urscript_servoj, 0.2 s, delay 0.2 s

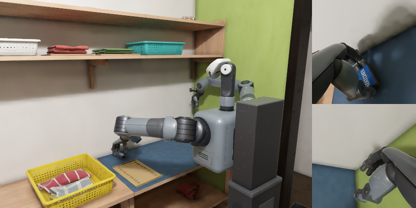R joints 99 77 -97 62 -88 60 -148, 701 -419 275, 0 0 -100, 91 -42 0, 45, tips 17 16 124, 26 78 124, 6 78 125, -15 78 121. L joints 77 53 -98 81 51 -49 85, 725 232 29, 0 0 -100, -95 -30 0, 49, tips 17 -12 124, 26 -78 125, 6 -77 125, -15 -71 121. Torso joints 608. Base. Camera -601 804 663, 82 -53 -20, -55 -84 -2
servoj([1.7288, 1.3431, -1.6945, 1.0749, -1.5375, 1.0430, -2.5812]) # right
rq_move(135) # right
set_thumb([0.017, 0.016, 0.124]) # right
set_index([0.026, 0.078, 0.124]) # right
set_middle([0.006, 0.078, 0.125]) # right
set_ring([-0.015, 0.078, 0.121]) # right
servoj([1.3359, 0.9281, -1.7022, 1.4202, 0.8973, -0.8614, 1.4814]) # left
rq_move(125) # left
set_thumb([0.017, -0.012, 0.124]) # left
set_index([0.026, -0.078, 0.125]) # left
set_middle([0.006, -0.077, 0.125]) # left
set_ring([-0.015, -0.071, 0.121]) # left
set_torso([0.608])
set_base([0.000, 0.000, 0.0000])

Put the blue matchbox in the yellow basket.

servoj([1.7310, 1.3436, -1.6939, 1.0745, -1.5373, 1.0456, -2.5823]) # right
set_index([0.027, 0.078, 0.125]) # right
servoj([1.3877, 0.9983, -1.7030, 1.5036, 0.9327, -0.8953, 1.4533]) # left
rq_move(165) # left
set_thumb([0.017, -0.018, 0.123]) # left
set_index([0.026, -0.075, 0.124]) # left
set_middle([0.006, -0.074, 0.124]) # left
set_ring([-0.015, -0.072, 0.121]) # left
set_torso([0.606])
set_base([0.000, 0.000, 0.0002])
